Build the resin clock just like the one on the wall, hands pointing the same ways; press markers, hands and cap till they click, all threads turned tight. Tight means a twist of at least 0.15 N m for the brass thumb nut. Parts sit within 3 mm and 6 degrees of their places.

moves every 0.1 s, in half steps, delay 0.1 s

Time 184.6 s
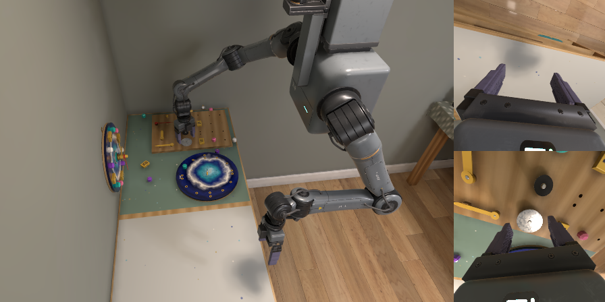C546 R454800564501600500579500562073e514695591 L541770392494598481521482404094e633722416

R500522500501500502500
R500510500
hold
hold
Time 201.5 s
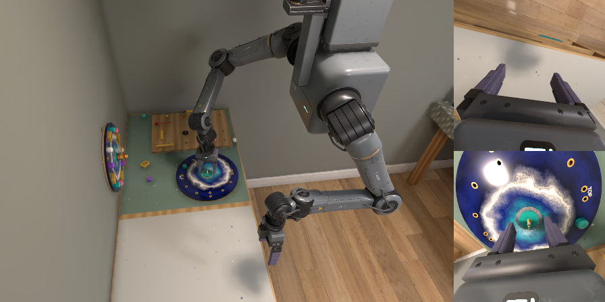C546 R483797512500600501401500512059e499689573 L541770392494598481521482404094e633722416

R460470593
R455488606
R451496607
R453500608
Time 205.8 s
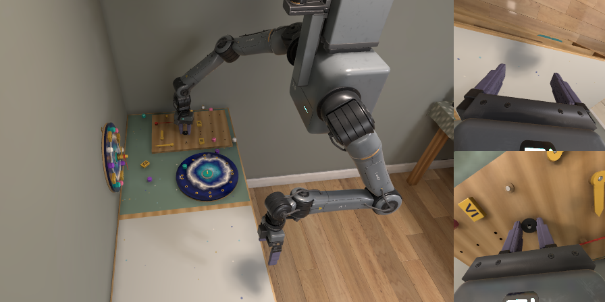C546 R452804582500600499401500511031e506684590 L541770392494598481521482404094e633722416

R511452474
R523442448
R536452421
R542468403
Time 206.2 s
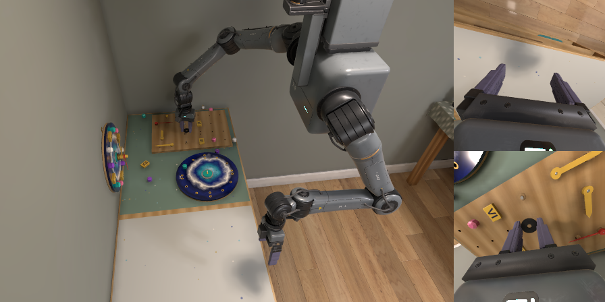C546 R455794575500600500401500511031e508678597 L541770392494598481521482404094e633722416

R548478394
R548482394
R545484394e480502473
R547486392
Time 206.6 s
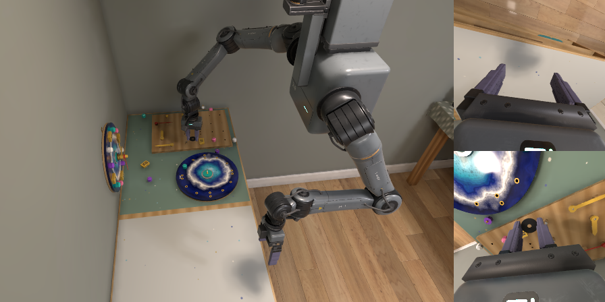C546 R465789552500600499401500511031e507677597 L541770392494598481521482404094e633722416

R547488392
R548492394
R547494392
R545498396
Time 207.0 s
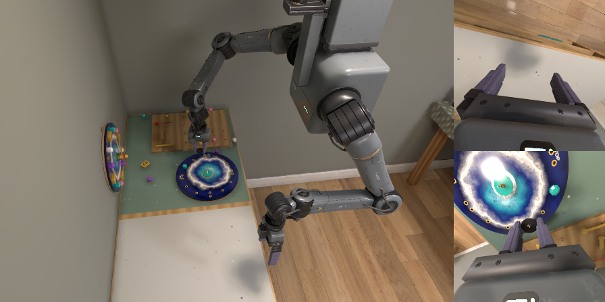C546 R476786528500600499401500511031e502679588 L541770392494598481521482404094e633722416

R539510413
R531520434
R516524465
R504524489
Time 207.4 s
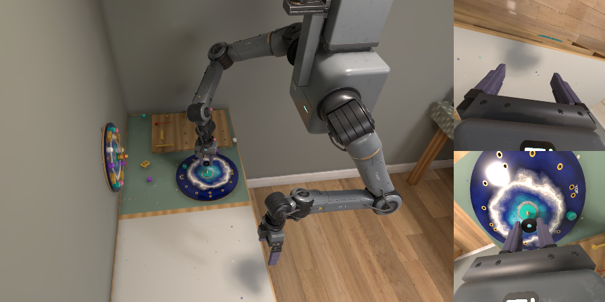C546 R483789511500600499401500511031e498685576 L541770392494598480521482404094e633722416

hold
hold
R497500500
hold
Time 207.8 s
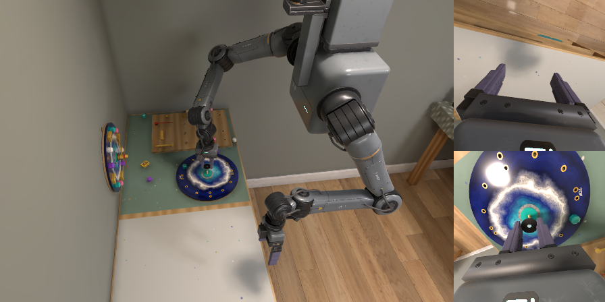C546 R484791510500600499401500511031e499687574 L541770392494598481521482404094e633722416

R500500500
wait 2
R502506499
R503512498
R502520499
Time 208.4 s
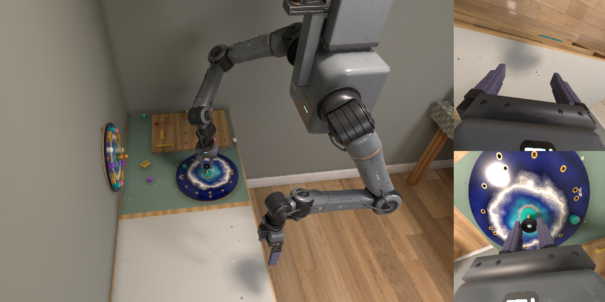C546 R484792510500600499401500511031e499687574 L541770392494598481521482404094e633722416

R500528500
R500530500
R502528499
R500520500
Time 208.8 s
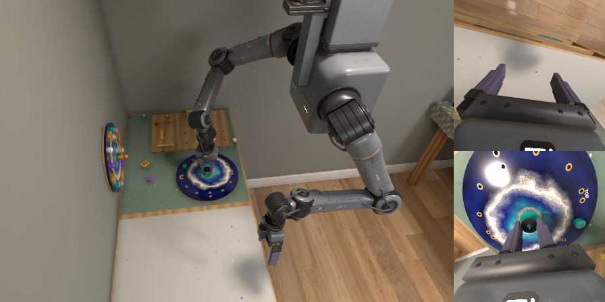C546 R484797510500600499401500511031e500690572 L541770392494598481521482404094e633722416

R500512500
R500506500
R501506502
hold
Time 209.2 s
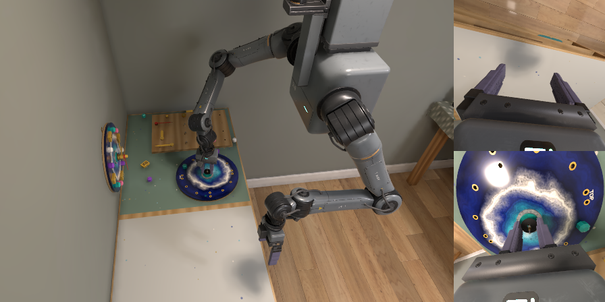C546 R484801510500600499401500511031e500691571 L541770392494598481521482404094e633722416

hold
hold
R500506500
R500512500500500500517
hold
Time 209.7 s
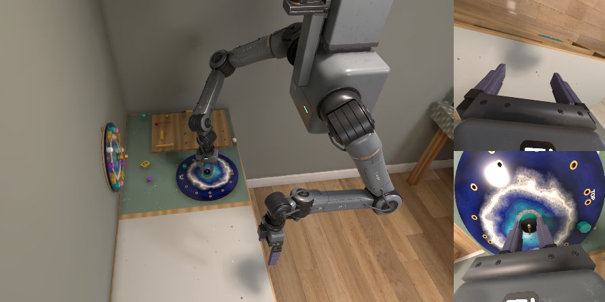C546 R484802510500600499401500511031e500692571 L541770392494598481521482404094e633722416

hold
R500500500
hold
hold
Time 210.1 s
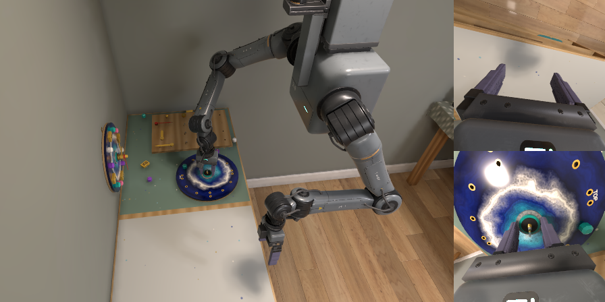C546 R484803510500600499401500511048e500692570 L541770392494598481521482404094e633722416

R500500500
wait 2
R500488500
R500470503
R501450514
R505438534502500499488
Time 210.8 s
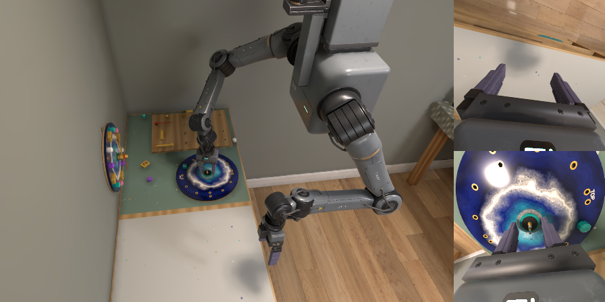C546 R484800510500600499401500511048e500691572 L541770392494598481521482404094e633722416

R505450566
R508472594
R512488609
R513496610
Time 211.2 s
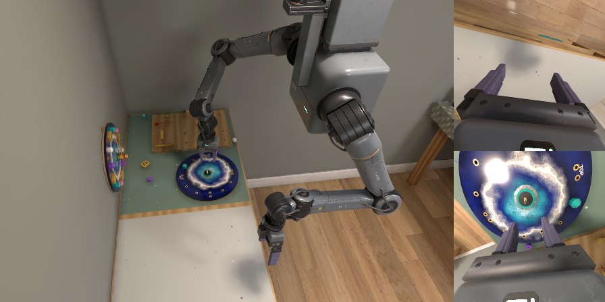C546 R485789524500600500401500511048e503683586 L541770392494598481521482404094e633722416

R512502609
R513506610
R512510609501502502500
R511514607
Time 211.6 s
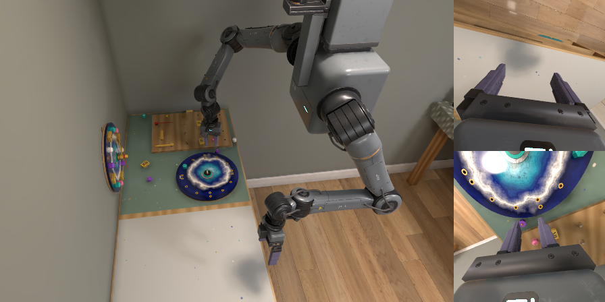C546 R488789548500600500401500511036e513678603 L541770392494598481521482404094e633722416

R508524594
R508532577
R505532544
R503526518e496504495
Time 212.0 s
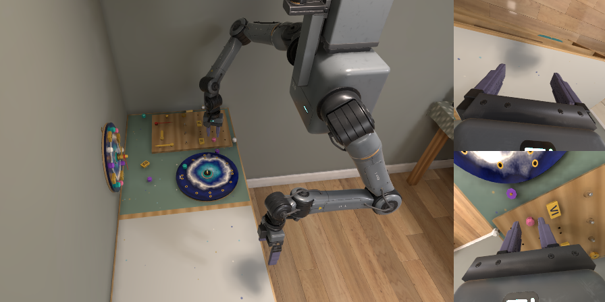C546 R490794568500600500401500512036e523675613 L541770392494598481521482404094e633722416

R498514501
hold
hold
hold
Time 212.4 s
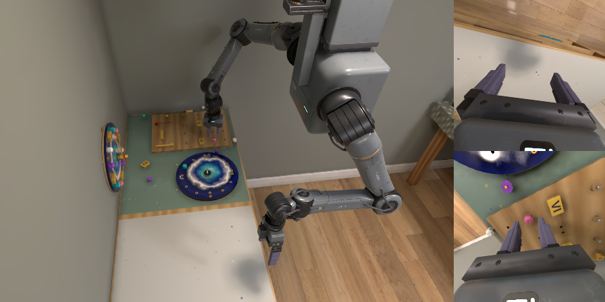C546 R490798571500600500401500512036e523675612 L541770392494598481521482404094e633721416

hold
R500522500
R502540499
R503538498499498498500
R500526500
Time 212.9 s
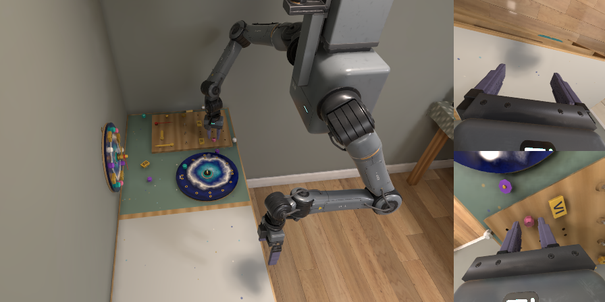C546 R490802570500600500401500512036e522678611 L541770392494598481521482404094e633721416

R498514501
hold
hold
R501500502500500500463
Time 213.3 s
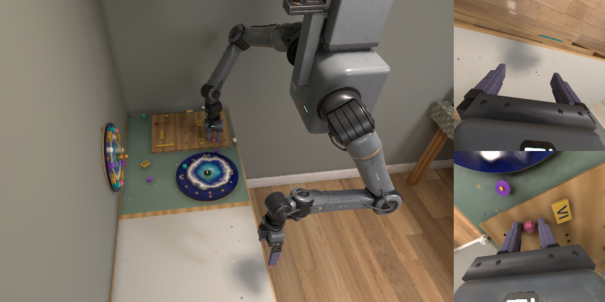C546 R490806570500600500401500512036e521680609 L541770392494598481521482404094e633721416

hold
hold
hold
hold
hold
